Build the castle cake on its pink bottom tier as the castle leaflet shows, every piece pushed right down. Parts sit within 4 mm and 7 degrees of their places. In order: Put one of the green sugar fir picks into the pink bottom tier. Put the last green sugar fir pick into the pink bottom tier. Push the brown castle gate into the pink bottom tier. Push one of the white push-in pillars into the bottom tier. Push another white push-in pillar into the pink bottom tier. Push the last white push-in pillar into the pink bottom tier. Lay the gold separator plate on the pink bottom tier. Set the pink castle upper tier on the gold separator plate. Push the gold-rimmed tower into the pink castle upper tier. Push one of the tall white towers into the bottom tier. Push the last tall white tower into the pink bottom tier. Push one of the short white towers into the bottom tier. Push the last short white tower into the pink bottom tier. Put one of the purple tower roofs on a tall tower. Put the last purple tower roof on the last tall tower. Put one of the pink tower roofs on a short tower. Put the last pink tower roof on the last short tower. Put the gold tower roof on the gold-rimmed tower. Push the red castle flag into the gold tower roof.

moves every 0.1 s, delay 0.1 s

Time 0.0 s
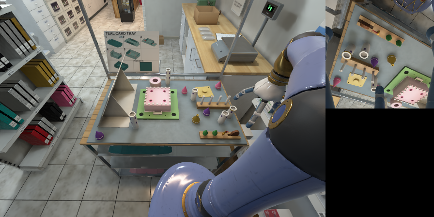C550 R588599335500600500400500502142t500418647i571541647m429541647e542528268

hold
R500497500
R500490500e500491500
R500481500e500482500
R500476500e500477500
R500476500e500478500
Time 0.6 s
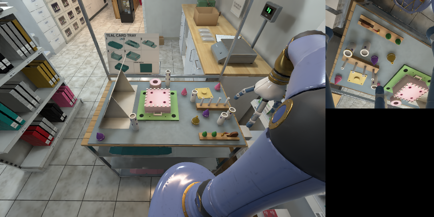C550 R588598335500600500400500502142t500418647i571541647m429541647e542529268

R500478500e500478500
R500486500e500481501
R500494500
hold
hold
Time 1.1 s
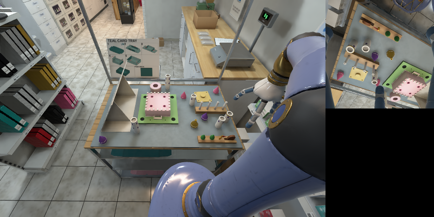C550 R588599335500600500400500502142t500418647i571541647m429541647e542528268

hold
hold
B500501500
B501505500
B502511500
B503518501
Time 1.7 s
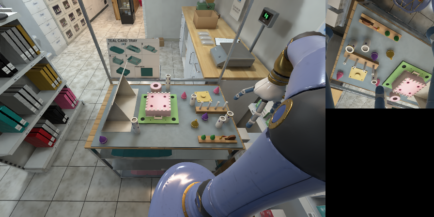C550 R588599335500600500400500502142t500418647i571541647m429541647e541528268

B503525501
B504531501
B505537502
B507543502
B507549502
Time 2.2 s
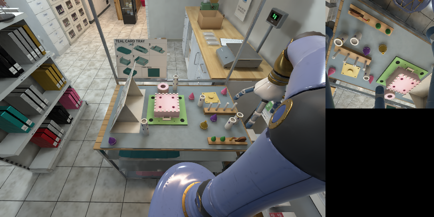C550 R588599335500600500400500502142t500418647i571541647m429541647e543528268

B508553502
B508556502
B508557502
B509561502
B509560503
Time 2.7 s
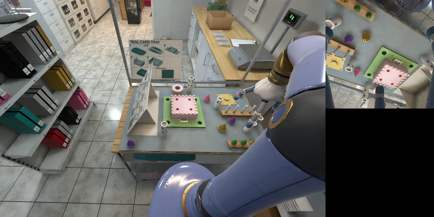C550 R588599335500600500400500502142t500418647i571541647m429541647e544528267

B509561503
B508560503
B508558502
B508555502
B508552502
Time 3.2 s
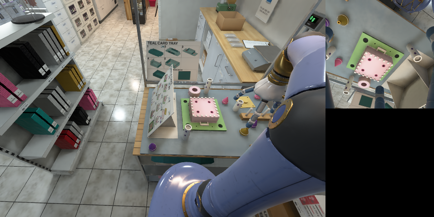C550 R588599335500600500400500502142t500418647i571541647m429541647e545528268

B507547502
B506543502
B505537501
B505532501
B504525501
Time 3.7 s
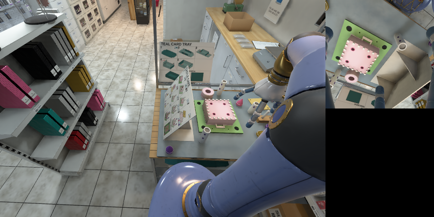C550 R588599335500600500400500502142t500418647i571541647m429541647e543528268

B503518501
B501511500
hold
hold
hold
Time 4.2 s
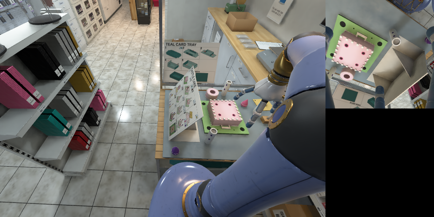C550 R588599335500600500400500502142t500418647i571541647m429541647e542528268

hold
hold
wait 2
R500500501
R498499503500502499500
R496498508499505498500
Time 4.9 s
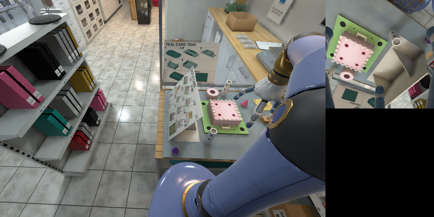C550 R588599335500600500400500502142t500418647i571541647m429541647e542528268

R494496513499508498500
R491496519499511497500
R488495524499514496500
R484495528499517495500
R479495532499519494500
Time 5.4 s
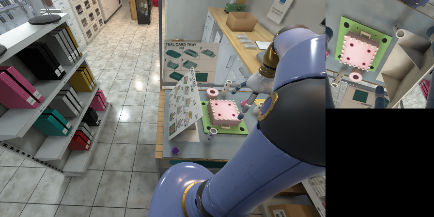C550 R584597343505600498402505519142t500418647i571541647m429541647e540529274

R474495535500521493500
R469496537502523493500e494506523
R465497539504525493500e494507524
R460499540505527493500e491509527
R455501539506528493500e488510527
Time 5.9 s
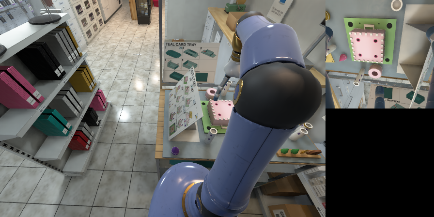C550 R570594361516599495419516556142t500418647i571541647m429541647e537531286

R450503538507529494500e487511527
R447504535509529495500e486512526
R445506532510529496500e485514525
R443507529510530497500e484515524
R443508525510529499500e484515522
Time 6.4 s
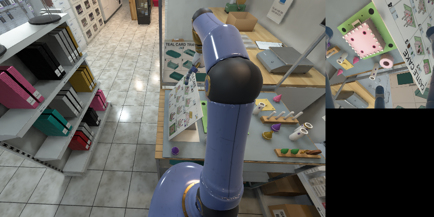C550 R540597382525597497465512593142t500418647i571541647m429541647e527540304

R445509520511528500500e485515519
R447509516510528500500e485516517
R450509513509527501500e485516516
R453509510509525502500e486514514
R459509506508523503500e488513511
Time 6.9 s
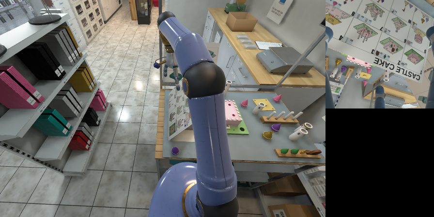C550 R512602391525597500516495599142t500418647i571541647m429541647e519549314

R464508504506521503500e489512509
R469507503505518503500e490510508
R474506502504515502500e492509506
R480504500503511502500e494507504
R487503500502508501500e497504502
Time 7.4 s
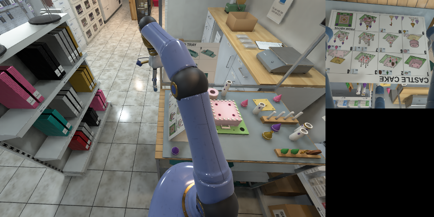C550 R494605393522598502548488587142t500418647i571541647m429541647e514554318

R494501500502505501500e499501501
R498500500
hold
hold
hold
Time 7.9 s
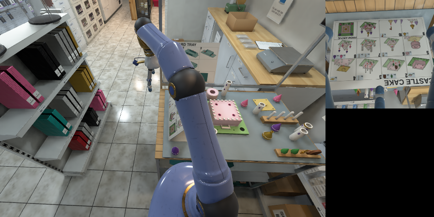C550 R492606393521598503554486583142t500418647i571541647m429541647e513555318

R500492500
R500485500
R500482500
R500484500
R500490500
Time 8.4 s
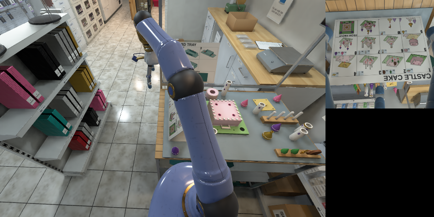C550 R492600393520598503554486583142t500418647i571541647m429541647e513556319

hold
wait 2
B500499500
B500493500
B500485500
B500477500
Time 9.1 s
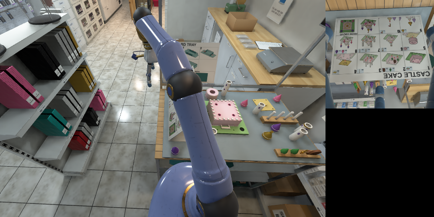C550 R492598393521598503554486583142t500418647i571541647m429541647e513557320

B500470500
B500463501
B500457501
B500451501
B501445500
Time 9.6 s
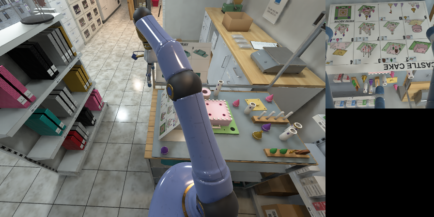C550 R492598393521598503554486583142t500418647i571541647m429541647e512557320

B501441500
B500438501
B500436501
B500434501
B500434501
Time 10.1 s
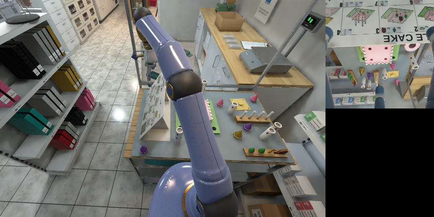C550 R492598393521598503554486583142t500418647i571541647m429541647e512557320

B500435500
B500437500
B500440501
B501445501
B501449501
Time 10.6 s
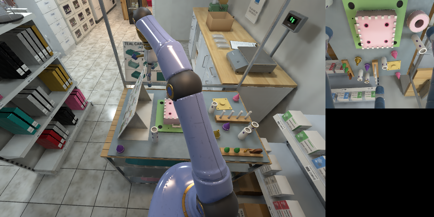C550 R492598393520598503554487583142t500418647i571541647m429541647e512557320

B500455500
B500461500
B500467500
B500475500
B500483500
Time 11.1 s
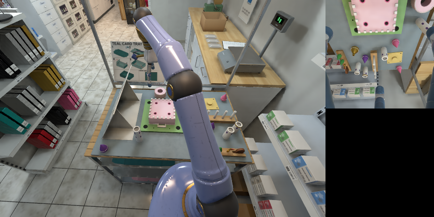C550 R491598393520598503554487583142t500418647i571541647m429541647e512557320

B500492500
hold
hold
R505504494500499500500t500503500i497498500m503498500
R513509488499498500500t500509500i492496500m508496500
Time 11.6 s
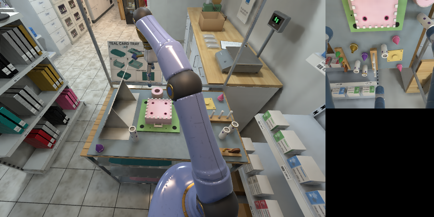C550 R492598393521598503554486583142t500418647i571541647m429541647e512557320

R521515478498497499500t500512500i490494500m510494500
R527520471497496499500t500510500i491495500m509495500
R532523467496494499500t500508500i491495500m509495500
R534524465495493499500t500506500i491495500m509495500
R534526465494493499500t500505500i491495500m509495500
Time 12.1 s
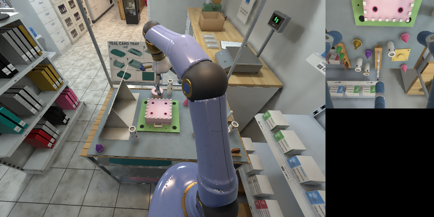C550 R505608379522598500546489588117t500433647i557533647m443533647e523540303

R533526465494492499500t500506500i491495500m509495500
R533525465493492499500t500507500i491494500m509494500
R533525465493492499500t500508500i491494500m509494500
R533526465493492499500t500508500i490494500m510494500
R533526465494492499500t500508500i490494500m510494500
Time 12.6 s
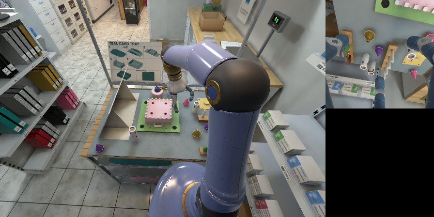C550 R521621363524597494534497594092t500442647i545526647m455526647e529534293

R533525465494492499500t500508500i490494500m510494500
R533525465493492499500t500508500i489494500m511494500
R533525465493492499500t500510500i489494500m511494500
R533525466494492500500t500512500i490495500m510495500
R533525465495493500500t500512500i495497500m505497500
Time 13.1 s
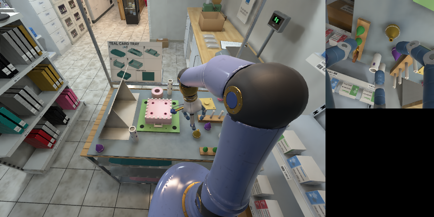C550 R540636342527595487518508598057t500456647i529516647m471516647e534531283

R532526465495493500500t500513499i496498499m503498499
R529527470495494499500t500504499i494497498m506497498
R524528475496496500500t500509497i486492494m514492494
R515525484497497500500t500504500i500500501m500500501
R506519493t500506499i496498499m504498499
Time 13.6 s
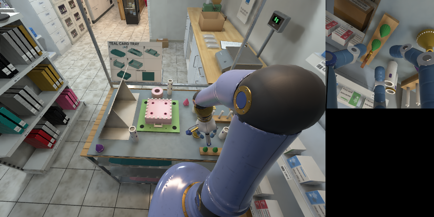C550 R556651326528594482508516598030t500471645i517510644m483510644e537531284

R501511498t500498502i507504503m493504503
Rt500499501
Rt500499501
hold
R500501501
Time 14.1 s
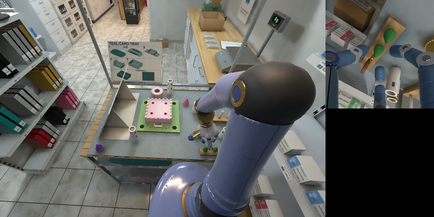C550 R556655325529594482507517598038t500472647i522513647m477513647e537532287

R500506501
R500513501
R499520501
R499525500
R500526500
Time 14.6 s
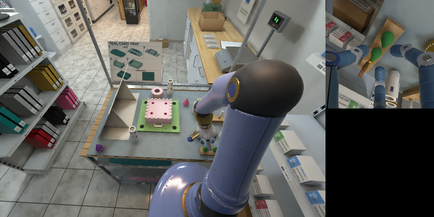C550 R556662326529594482507517598038t500472647i523514647m477514647e537535295

R500524500
R500520500
R500515499
R500508499
hold
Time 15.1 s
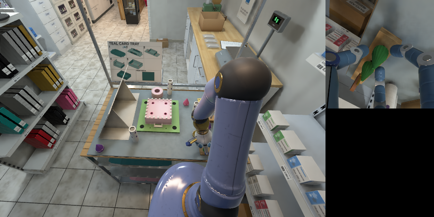C550 R556672326529594481507517598038t500472647i523514647m477514647e536539303

hold
Rt500503500i497498500m503498500
Rt500508500i493495500m507496500
Rt500512500i490494500m510494500
Rt500504499i495497498m505497498
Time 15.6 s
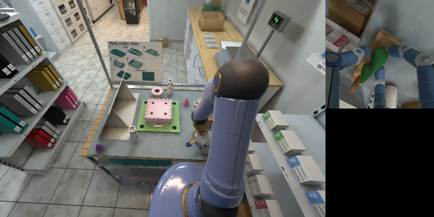C550 R556673326529594482507517598029t500477647i520511647m480511647e536539303

Rt500501500i498499500m502499500
Rt500503499i496498498m505497498
Rt500509497i491495496m509495496
Rt500512495i485492493m515491493
Ri485492492m514491492
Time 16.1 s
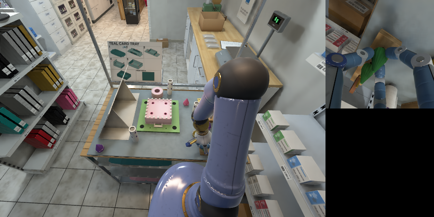C550 R556672326529594482507517598020t500482646i515509646m484509646e536539303

hold
Rt500511495
Ri487492493m514492493
hold
R500499500
R500492500
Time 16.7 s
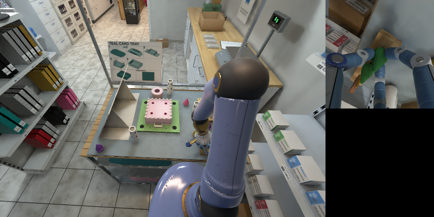C550 R556672326529594482507517598019t500482646i515508646m485509646e536539303

R499483501500499500500
R492476504500494502500
R482474508499488504500
R467482515499480506500
R456492520499473507500
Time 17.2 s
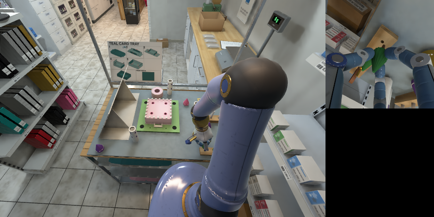C550 R551662328528595485494517598019t500482646i515508646m485509646e536534293

R451498523499467508500
R452499522499465508500
R454500521500464507500
R455500521501464506500
R456499520502464505500i486493493
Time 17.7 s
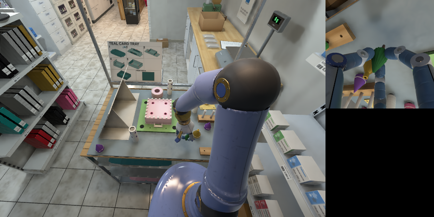C550 R528661339521598497442515580019t500482646i515508646m485509646e532535295

R457499519502463504500
R457500519503463503500
R456499521504463502500
R455499521505463501500
R454499521505464500500
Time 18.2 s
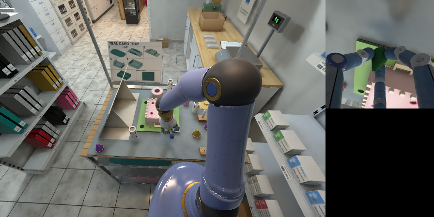C550 R504661350512598513404509526019t500482646i515508646m485509646e528537299

R452500522506465498500
R453501522506468498500
R460506518505474498500
R470511514504481498500
R483514508503489499500e490511513
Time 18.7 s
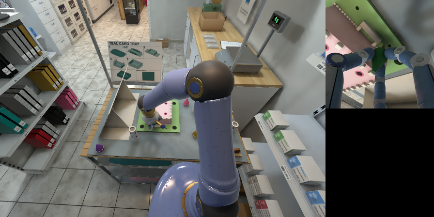C550 R480662361504597526406512468019t500482646i515508646m485509646e522543307

R493513503e494508508
R500507500e497503503
R501503500501500500500e499501500
hold
hold
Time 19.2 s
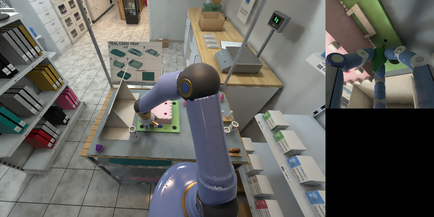C550 R475667363502596529410514459019t500482646i515508646m485509646e518547311

hold
hold
R501499500
hold
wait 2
R501503499501500501500
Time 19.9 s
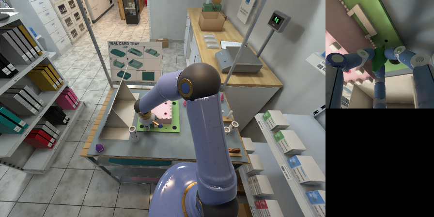C550 R476666363502596529410514459019t500482646i515508646m485509646e518546311

R501506497
R501507497
R500506499
R501505500
R501504500
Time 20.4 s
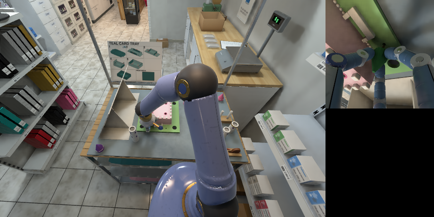C550 R476669362501595530410514459019t500482646i515508646m485509646e517547311

R500505500
R500506500i486494493m513491492
R500507500
R500507500
R500504500501500500500
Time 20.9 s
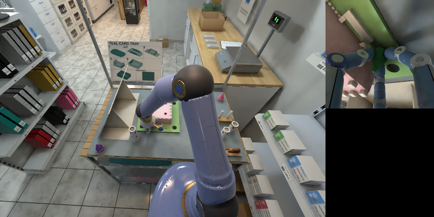C550 R476673362501595530410514459019t500482646i515509646m484509646e516549312

hold
hold
hold
R500501500t500508497i490495496m511494495
Rt500503499i497498499m504498499
Rt500499500i501500500m499500500
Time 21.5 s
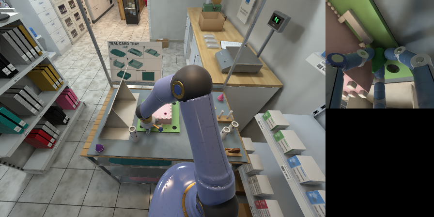C550 R476673362501595531410514459020t500482646i515509646m484509646e515549312

Rt500499500i501501500m499500500
Rt500498500i502501500m499501500
Rt500498500i502501500m498501500
Rt500495500i505503500m496503500
Rt500494500i505503500m495503500
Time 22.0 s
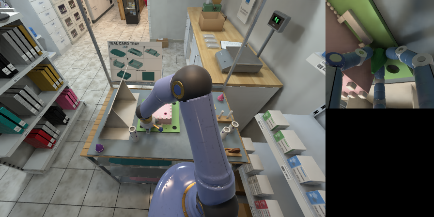C550 R476673362501595531410514459026t500479647i517510646m481510647e515549312

Rt500496500m497502500
hold
hold
Ri501500500
hold
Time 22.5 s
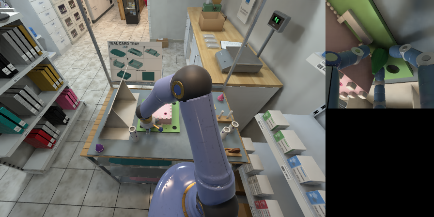C550 R476673362501595531410514459035t500474647i522513646m478512647e515549312

hold
R500491500
R501481500t500499500i501501500m498501500
R504470498499500500500
R510465496498500501500i501501500m499501500
